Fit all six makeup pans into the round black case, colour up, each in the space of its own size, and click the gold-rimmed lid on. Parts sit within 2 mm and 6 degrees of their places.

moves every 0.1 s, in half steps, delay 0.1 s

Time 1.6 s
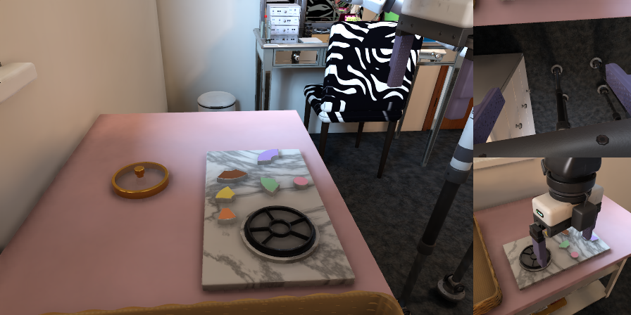C531 R563544357500600500477500597110e559510445

hold
B503497497
B509490491
B517481483
B524473475
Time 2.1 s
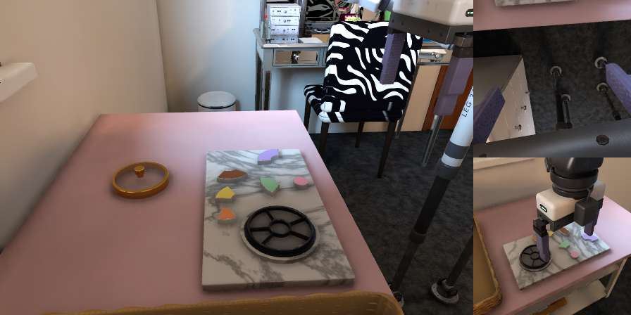C531 R559544361500600500479500598110e558510448

B529467470
B531465468
B531466469
B527469472
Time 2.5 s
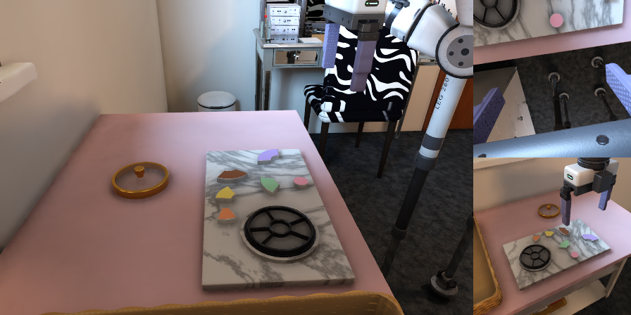C531 R539545385500600500488500599110e547510469

B522476478
B514485485
B505494494
hold
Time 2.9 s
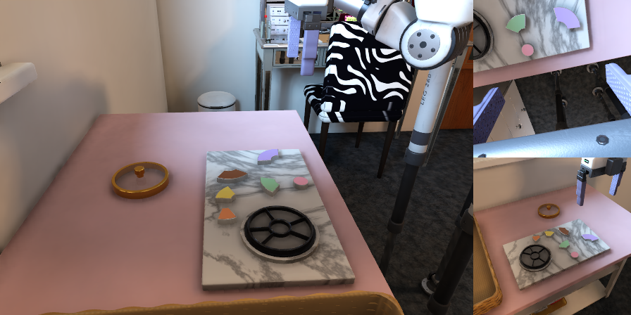C531 R527545402500600500494500600110e539510488

hold
hold
hold
hold
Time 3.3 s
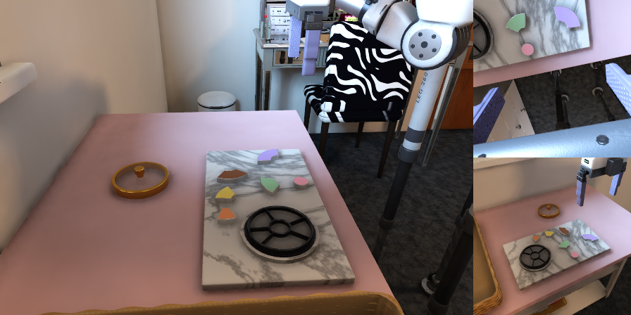C531 R528545401500600500494500600110e539510488

hold
R487516495500498500460
R473536491500496500460
R454560485500492498460
R437578481500490500500
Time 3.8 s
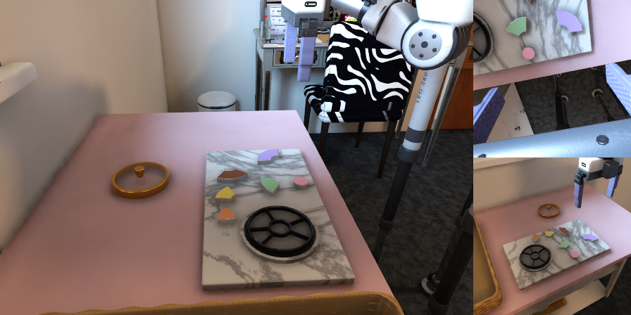C531 R524550400500600500492500600110e536514487

R429590480498490500500
R427592478498488500460e471548477
R427594476500488502464e473542477
R429594478500490502500
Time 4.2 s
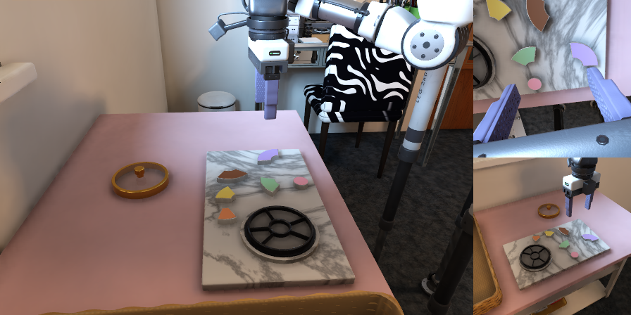C531 R511567396501600500484500599070e531523483

R441594481498490502500
R454592485498492502500
R473572493e493534493
R490548497
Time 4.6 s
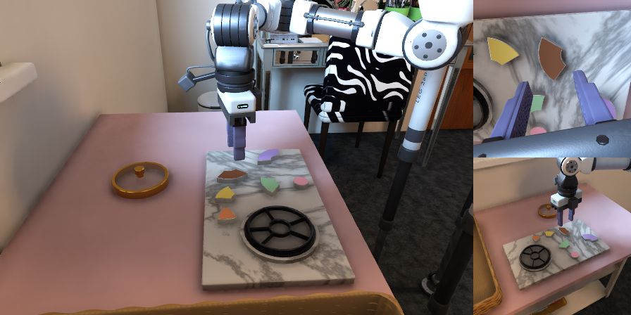C531 R498588392500600500477500597044e526534478

R498522498
R500506498500500500500
R500500500
hold
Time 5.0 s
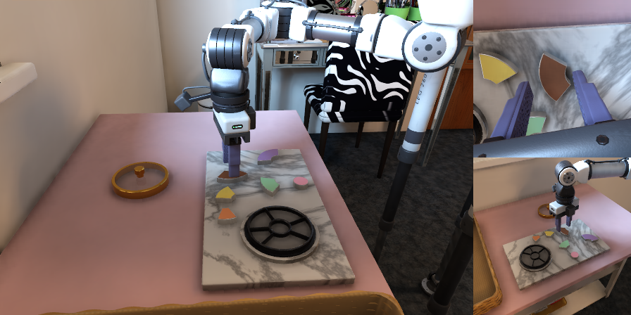C531 R497594392500600500477500597044e526537478

R500500502
R502508502
R502518504
R500522502
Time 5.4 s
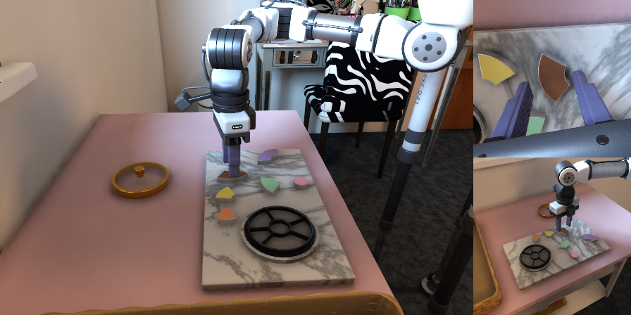C531 R497595392500600500477500597044e526537478

R500518500
R500510500
hold
hold
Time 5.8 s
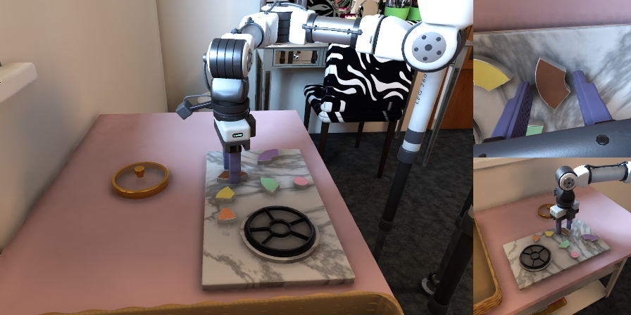C531 R497599392500600500477500597044e526539478

R500500500500498500484
hold
R500500500500500500500
hold
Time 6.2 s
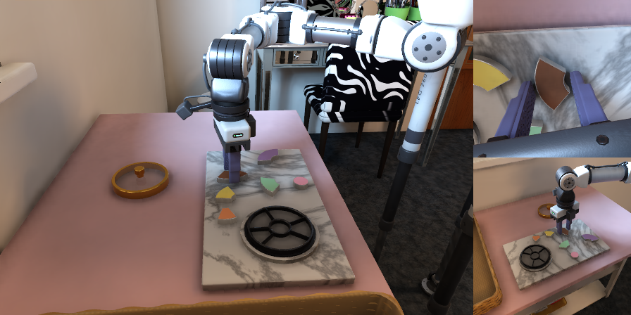C531 R497599392500600500476500597033e526540478

R500500500500500500494
hold
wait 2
R500480500
R502464498500496500500
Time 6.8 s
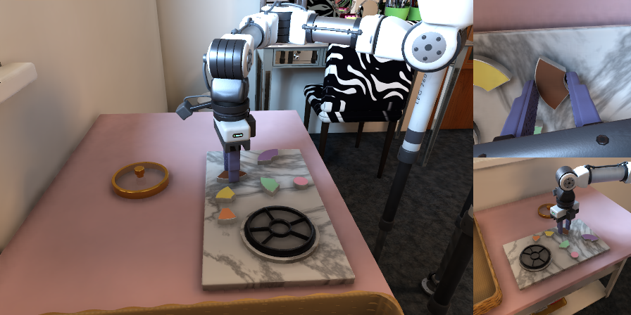C531 R497597392500600500476500597032e526539478

R509464489500476500500
R516474480500452500500e492484485
R519486472500436500500e490490483
R521494469500430500500e487500477
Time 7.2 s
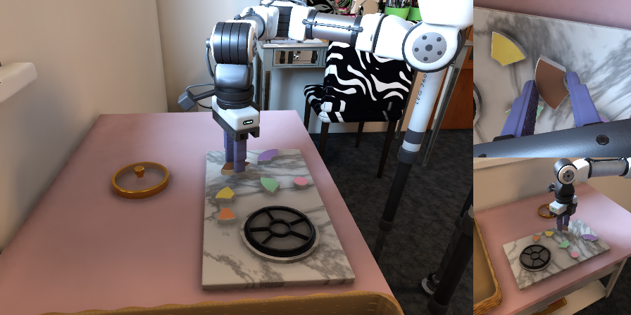C531 R499591389500600500453500588032e525536477

R522500467500428500500e488506479
R522502467500428500500e487502475
R522500467498428500500e489502477
R523500469498428500500e489504477
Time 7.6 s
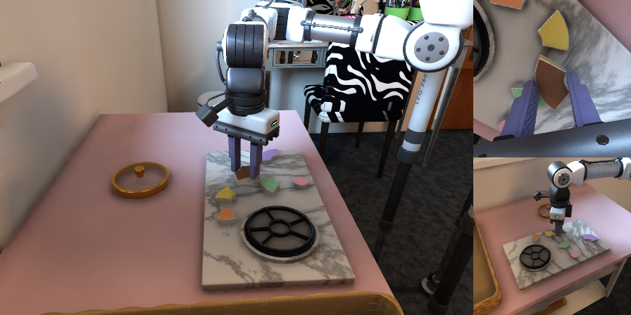C531 R504591382500600500414500551032e522536472

R523500469500428500500e487508471
R522500467500428500500e486506469
R524502467500426500500e489502475
R523500469498426500500e489502473
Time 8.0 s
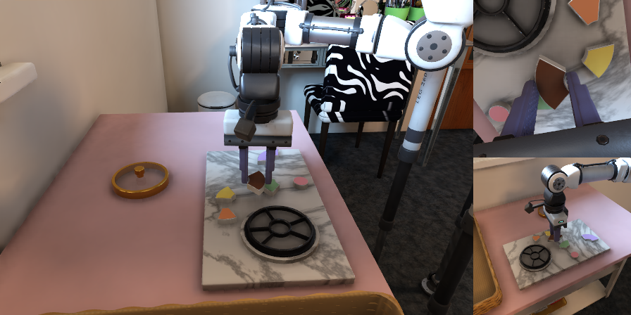C531 R510591374500600500400500491032e519538464

R523498469498428500500e491504471
R522500467500428500500e488502469
R522504467500428500500e490506467
R522500467498428500500e490500469
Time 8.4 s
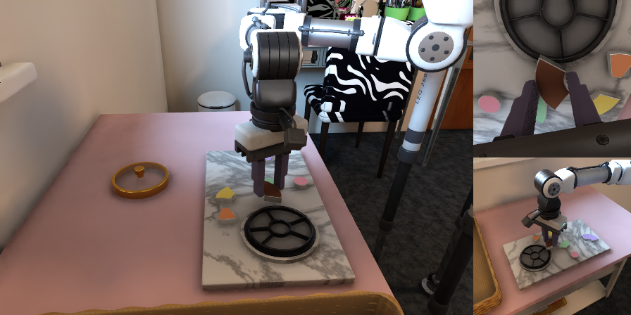C531 R514591368500600500416500446032e517538460

R523502469500428500500
R519498472500432500500
R516502478500446500500
R510500485498464500500
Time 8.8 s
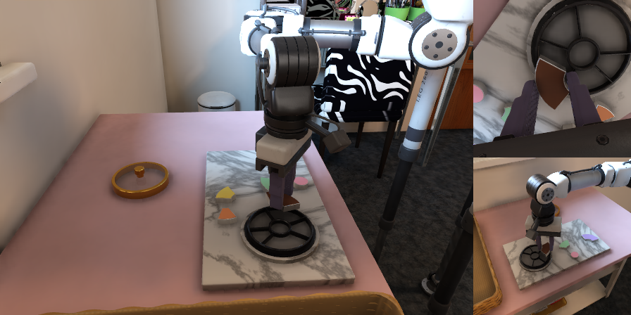C531 R519591361500600501458501409032e515539451

R507500491498482500500
R502500498500494500500
hold
R500500500
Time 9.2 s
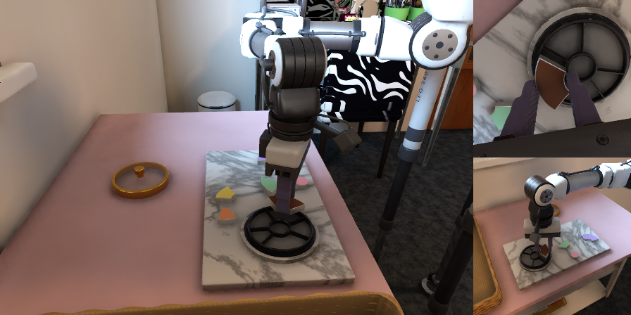C531 R520592360500600500466500406032e515540451

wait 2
R500508498
R500514496
R500516498
R500514498
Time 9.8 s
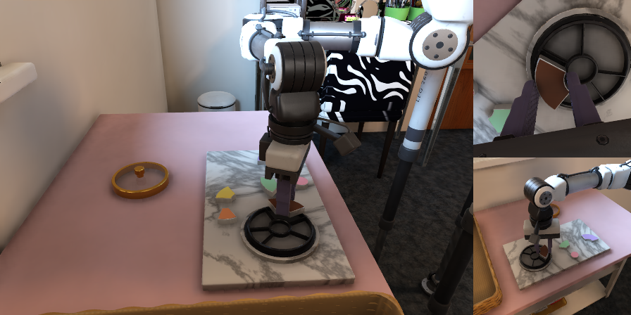C531 R520594359500600500465500406032e515541450

R500514500
R502514500
hold
R500502500
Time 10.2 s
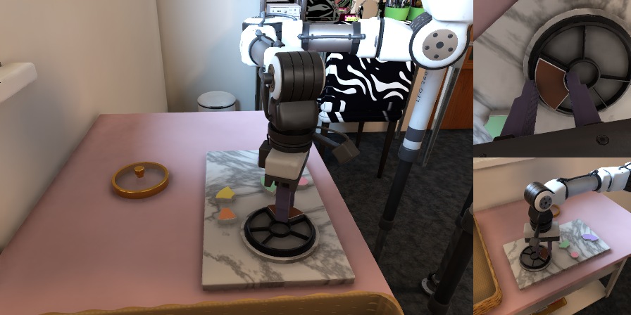C531 R520596359500600500465500406032e515542450

hold
hold
R500500500500500500512
hold
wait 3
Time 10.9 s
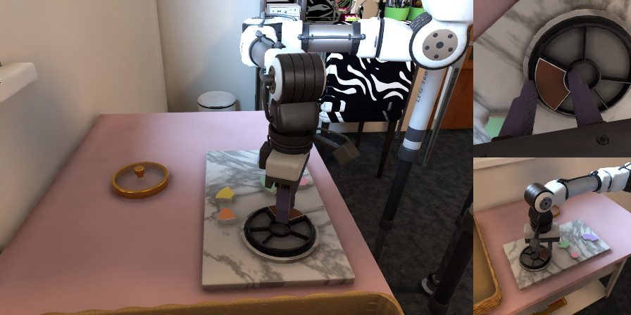C531 R520596359500600500465500406044e515542450

hold
R494494501500498500500
R488484501500494500500
R466482504500480500500
